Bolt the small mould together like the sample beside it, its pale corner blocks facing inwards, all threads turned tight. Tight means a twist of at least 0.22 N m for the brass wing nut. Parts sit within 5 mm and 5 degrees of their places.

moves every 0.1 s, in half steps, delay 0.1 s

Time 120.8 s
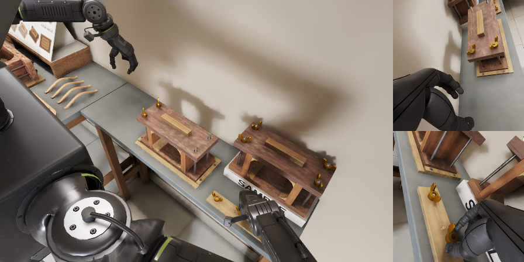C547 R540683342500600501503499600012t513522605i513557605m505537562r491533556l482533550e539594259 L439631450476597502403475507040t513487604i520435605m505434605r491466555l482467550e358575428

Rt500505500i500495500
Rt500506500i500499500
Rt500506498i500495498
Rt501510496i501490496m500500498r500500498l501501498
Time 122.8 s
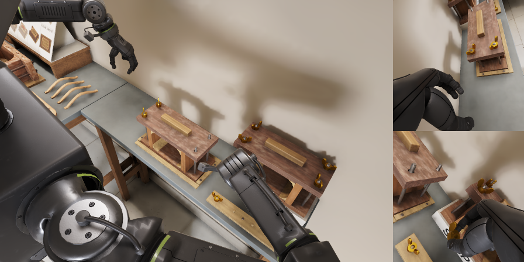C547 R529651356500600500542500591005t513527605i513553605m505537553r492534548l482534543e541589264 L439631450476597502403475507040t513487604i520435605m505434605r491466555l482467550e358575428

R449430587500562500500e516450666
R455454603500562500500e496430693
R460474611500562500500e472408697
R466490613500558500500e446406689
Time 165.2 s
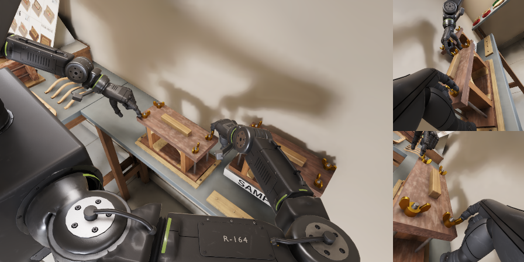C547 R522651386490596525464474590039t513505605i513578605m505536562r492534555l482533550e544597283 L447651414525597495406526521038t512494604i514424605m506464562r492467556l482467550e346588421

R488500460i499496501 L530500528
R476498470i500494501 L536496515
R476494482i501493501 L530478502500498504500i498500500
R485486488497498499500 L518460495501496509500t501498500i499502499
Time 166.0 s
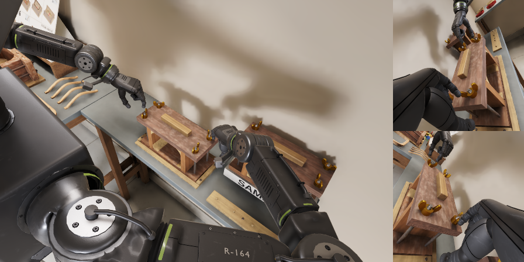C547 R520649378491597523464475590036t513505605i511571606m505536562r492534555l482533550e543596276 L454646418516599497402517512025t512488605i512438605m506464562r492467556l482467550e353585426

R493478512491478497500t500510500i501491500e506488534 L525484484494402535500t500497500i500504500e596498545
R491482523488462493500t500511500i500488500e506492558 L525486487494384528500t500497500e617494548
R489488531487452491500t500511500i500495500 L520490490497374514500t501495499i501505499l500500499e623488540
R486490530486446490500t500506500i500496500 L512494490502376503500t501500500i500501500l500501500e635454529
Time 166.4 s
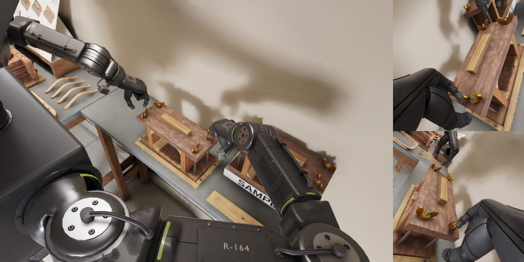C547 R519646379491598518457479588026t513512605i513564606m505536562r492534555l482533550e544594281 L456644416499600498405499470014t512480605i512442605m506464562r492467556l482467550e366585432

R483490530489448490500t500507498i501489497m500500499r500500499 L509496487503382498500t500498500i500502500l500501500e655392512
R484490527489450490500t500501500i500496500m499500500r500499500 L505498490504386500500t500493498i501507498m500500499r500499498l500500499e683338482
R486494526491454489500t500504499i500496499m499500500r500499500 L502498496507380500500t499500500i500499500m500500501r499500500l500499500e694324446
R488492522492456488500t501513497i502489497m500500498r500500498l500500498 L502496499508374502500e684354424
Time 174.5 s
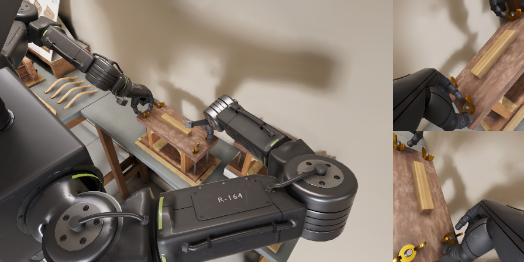C547 R515647389500600499499501600017t515518604i513560605m505536562r491534555l482533549e543580300 L461647413500600500422500437016t512481604i513440605m505464562r491466555l482467550e379583435

R460476452502458499500t499502500i500497500m500500501r500499500l501500500 L538478544501484502500t500498500i500503500m500499500r500501500l501500500e534464502
R447490437500468500500t500507499i501493499m500500499r500500499 L551490557500502500500t500494499i500505499m500500499e526478500
R448500438498480501500t500496501i500503501m500500501r500500501 L549500557500512500500t499503501i499497501m500500501
R456504450498488501500 L539502546500514500500t500503501
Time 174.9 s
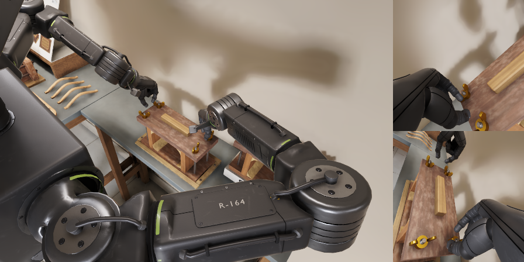C547 R509642383501600501471499596007t513526604i513554605m505536562r491534555l482533550e544578294 L466642420500600500434500425007t513475604i513446605m505463562r491466555l482467549e385577435

R473504470i499503501 L523502528i500498501
R486502485 L510502512502506499500
L502500503
hold
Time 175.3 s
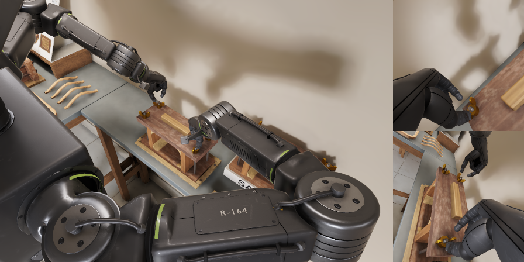C547 R504642377500600500466500594011t513523605i513556606m505536562r491534556l482533550e544578291 L472643426499600500429500429011t513477605i513444606m506464562r491466555l482467550e387577436

hold
R499514498500502500500 L496512498500502500500
R497528499500506500500 L496526498500506500500
R497536499500508500500 L497534499500508500500
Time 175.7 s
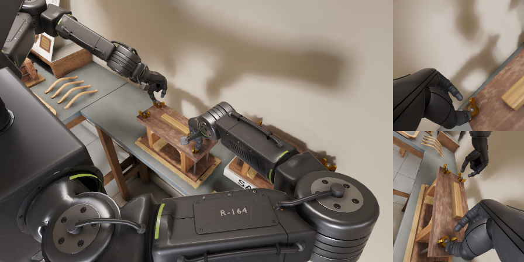C547 R504644377500600500467500594011t513522605i513556606m505536562r491534556l482533550e544579291 L471644426500600500428500430011t513477605i513444606m506464562r491466555l482467550e386577436

R498532501501510502500 L497532499499512498500
R499526498500514500500 L497526499499514498500
R499518498500520500500t500501500i500498500 L499518498499520498500t500498500i500502500
R499510498500530500500t500506499i501494499m500500499r500500499 L499510498500528500500
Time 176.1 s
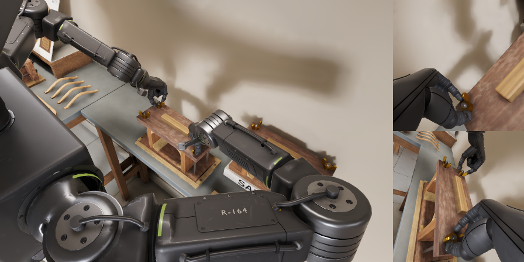C547 R504649377500600500473500596011t513522605i513556606m505536562r491534556l482533550e544582292 L471649426500600500424500435011t513477605i513444606m506464562r491466555l482467550e385580436

R499504498500538500500t500502500i500498500m500501500r501500500 L499504498500538500500e486494497
R499500498500546500500m500501500r500500501 L499500498500546500500
R497500499500548500500m500500501r500500501 L499498498500550500500
R497500499500550500500 L499498498500550500500
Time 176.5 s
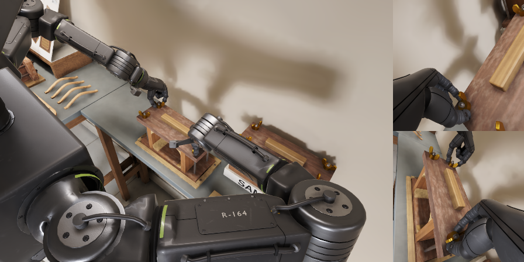C547 R504650377499600500496500600009t512524605i513554606m505537562r492534556l482533550e545586292 L471650426500600500411500454009t513476605i513445606m506464562r491466555l482467550e383580435

R497500499500548500500e496514527 L500498500500548500500
R497500499500548500500t502501500 L500498500500548500500i500501499e492492498
R497500499500550500500 L499498498499550498500t497499499i500502499
R497500499499550498500t505502500 L501498497499550498500
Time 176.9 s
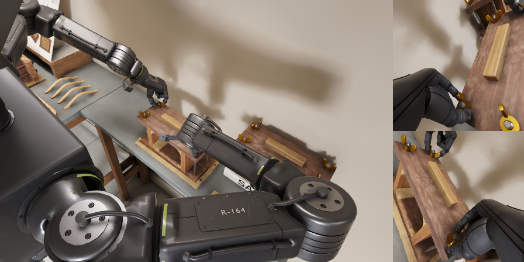C547 R504650377499600500524500597010t508523605i513554606m505537563r492534556l482533550e544589295 L471650427499600500402499481010t517476605i512444605m506463562r491466555l482467550e380578435

R499500498499550498500t507503500i499500499e493500545 L501498494500550500500t493499499e501502502
R499500498499550498500t510504500e491478553 L501498494500550500500t493499499
R499500498500548500500t512504500e489464557 L501498494500550500500t494494499i501507499m500500499r500500499
R499498498500540500500t513504500e488466548 L500498493500542500500t495490497i502511497m500500497r500500497l500500498e507508503
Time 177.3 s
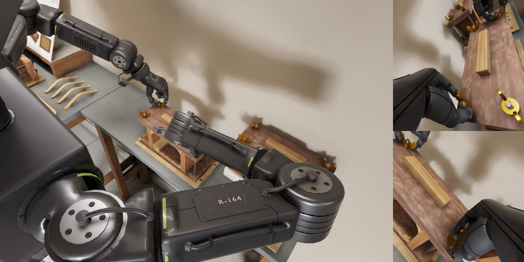C547 R503650378499600500551500586010t505523604i514554605m505537563r492534556l482533550e543589302 L472650427500600500400500510010t520476604i512444605m506463562r491467555l482467550e380578435

R501498497499530498500t515505500i498500500e491472537 L500498493500532500500t494488497i502512497
R500500496499522498500t513505500i498501500r500500499e492480529 L499498491500524500500t493491498i502511497m500500497l501500498
R498498497500496500500t510508499i500496499m500500498l500500499e502504496 L500498496500496500500i502509497m500500497r500500498l501500498
Rt509511498i500493498m500500497r500500497l500500498 Lr500500498
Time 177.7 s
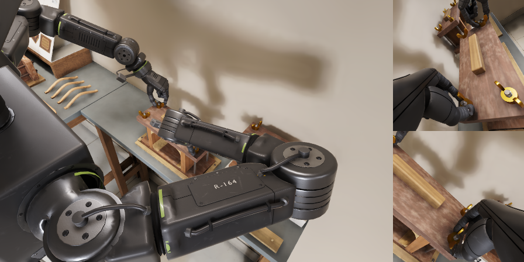C547 R503650378499600500564500577010t504523604i514554605m505537563r492534556l482533550e542584308 L472650427500600500403500526006t523473604i513446605m506463559r491467553l482467547e380579435

Lm500500497r500500498l500500498
Rt508509499m500500497r500500497l500500498 L500498496r500500498l500500498
Ri500493498l500500498
R501498497500506500500 Lt492493498i501508498m500500498r500499498l500499498
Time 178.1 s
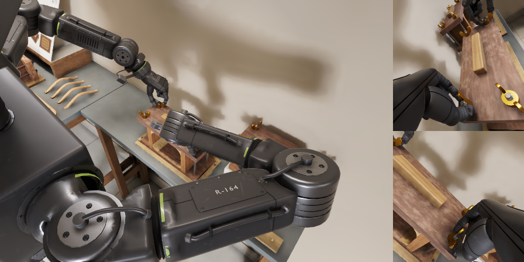C547 R503650377499600500560500580008t505525604i514554605m505537559r492534552l482533547e542585307 L472650427500600500402500520006t522473604i513446605m506463556r492467550l482467545e380579435

R501498497500520500500t508507499i500494498m500500497r500500498l500500498e492482524
R501498497500534500500i500495499e487460542 Li501507498m500499498
R501500497499546498500t508505500i499496499r500501498l500501499e472436568 Lr500499499l500499499
R502500496498550497500t509505500e462422577
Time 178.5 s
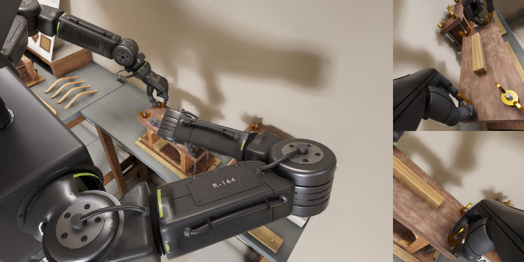C547 R503650377498600500566501575008t504525603i514554605m505537556r492534550l482533545e541583309 L472650427500600500402500520006t522473604i513446605m506463554r492466548l482466543e380579435

R503498498498552497500t511506500i499495499e454418577 Li501508498r500499499
R504498495499550498500t512506500i499496499e450428570 Lt493493498i502509498r500499499
R500498496501488502500e511522481 L501498497500500500500
Li502510498
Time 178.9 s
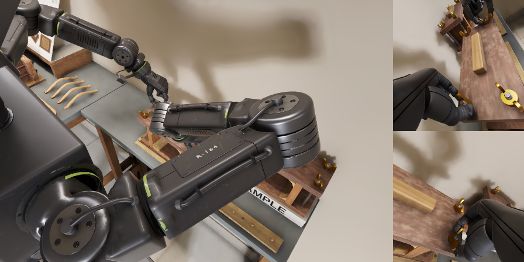C547 R503650378499600500584500554008t500525603i515553605m505537556r492535549l482534545e535570322 L472650427500600499402500520006t522473604i513445605m506462553r492465547l482465543e380579435

Rr500500501 Lt492493498r500499500
R501500497t511505500m500500501
L498498497
R499500498499490498500t509504500l500500501e499494498 L497498495501492502500t496495499i501505499
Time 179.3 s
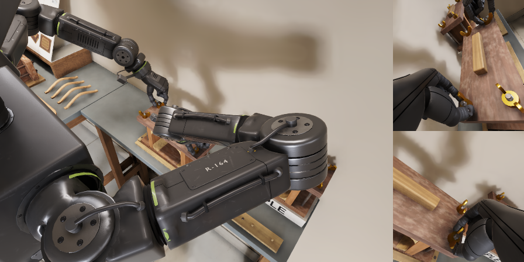C547 R503650378499600501576501565007t504525603i515554605m505537556r492534550l482534545e538575316 L472650427500600499402500519007t522473604i513446605m506462553r492464547l482465543e380578435

R501500497501468497500t509501501i499499500m500500502r500500502e500472488 L496500491501470502500t499500500i500501500e499500498
R501498497500444496500t508496501i499504500m500500505r500498503l500500501 L495498489501446502500t500501500i500500499e490508499
R500496496501426497500t507489501i498511500m500500505r500498503l501498503 L495496489502424499500t500502500i500499500
R500490496500416500500t506482501i498519500r500499502 L497490492502414499500t501503500i500499500
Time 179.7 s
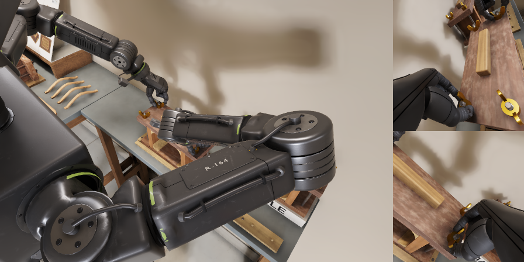C547 R504650378500600500561500579010t507523604i514556605m505537560r492533553l482534546e539572314 L471650427499600500400499500008t521474604i512444605m506462553r492464547l482465543e380578435

R500480496500414500500t507479500i499517500e517482430 L500478496501412497500t500504500i500498500
R500470496500422500500t503488500i500509500r500501501l500500501e510482439 L501470497501420497500t497509501i500493500m500501503r500500501l500501502
R501464497500434500500t500497500i500502500l500500501e507482448 L502468499502438499500t494514501i500487500m500501506r500502505l500501503
R505458497498456501500e502478458 L496464498500450500500t493515500i500486500m500501506r500501503l501502503
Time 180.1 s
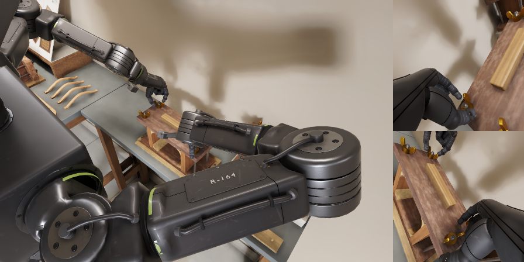C547 R503647377501600499517501599039t514503605i513574605m505537562r492533554l482532549e541568303 L471647426500600499412499452017t520481604i512439605m506463555r492464548l482466544e380581435

R510448493497482502500t499502500r500501501e496464467 L485452495498454504500m500500505r500501505l501501504
R520440487489514502500 L466442491495458508500t497506500m499500504r500501504l500500503
R527436480483550504500 L443434485490470514500r500501504l500500503
R534438476477576505500 L426434481485480517500t498501500e452464488
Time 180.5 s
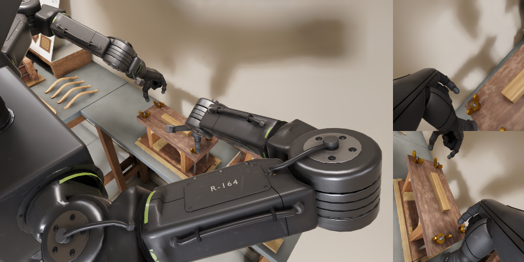C547 R506638376500600496509504600037t513505605i512573606m505537562r492534555l482532550e541563296 L468639426498600498428497431036t514494604i512427605m505464562r492466554l482467548e382578435

R536442474478586507500 L420438480480488517500t499500500e448454481
R534448478481580507500 L430448483482492516500l500500501e454450480
R529460482485564507500 L448460486487494513500e461460484
R520472487489544505500 L465472489491496508500e475474487
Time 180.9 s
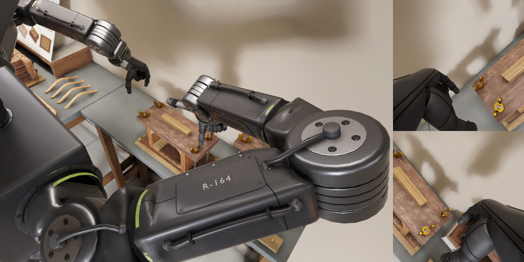C547 R512629372491599486552517584037t512505605i512573606m505537562r492534556l482532550e538555295 L455629423489599488435484426037t513495605i512427605m505464562r492466555l482467550e373571433

R511486491 L481484493494498506500e490490495
hold
hold
R499500498500502500500
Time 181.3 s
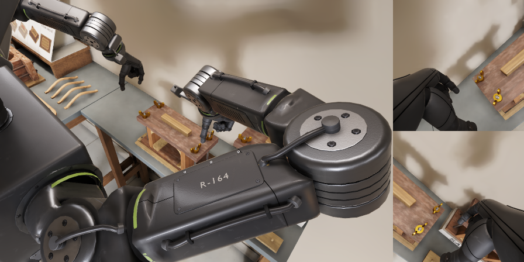C547 R513626370487598484563521575037t513505605i512573606m505537562r492534556l482532550e537553295 L452626422486598484436479426037t513495605i512427605m505464562r492466555l482467550e370569431

hold
hold
hold
hold
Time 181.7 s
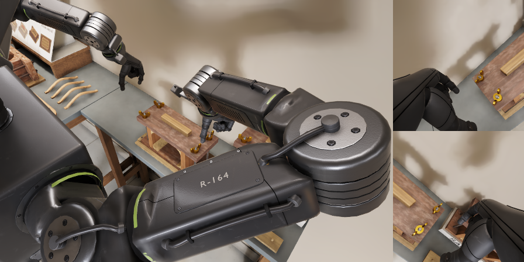C547 R513626370487598484564521574037t513505605i512573606m505537562r492534556l482532550e537553296 L452626422486598484436479426037t513495605i512427605m505464562r492466555l482467550e370569431

hold
hold
hold
hold
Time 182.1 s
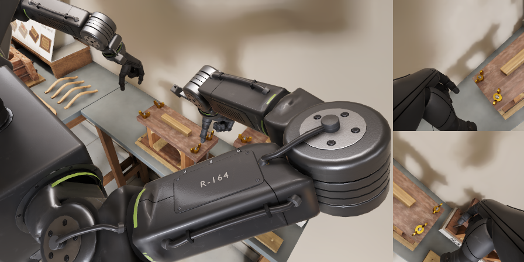C547 R513626371487598484564521574037t513505605i512573606m505537562r492534556l482532550e537553296 L452626422486598484436479426037t513495605i512427605m505464562r492466555l482467550e370569431

hold
hold
hold
hold
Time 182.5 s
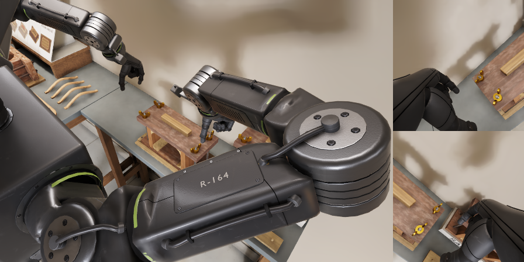C547 R513626371487598484564521574037t512505605i512573606m505537562r492534556l482532550e537553296 L452626422486598484436479426037t513495605i512427605m505464562r492466555l482467550e370569431

done
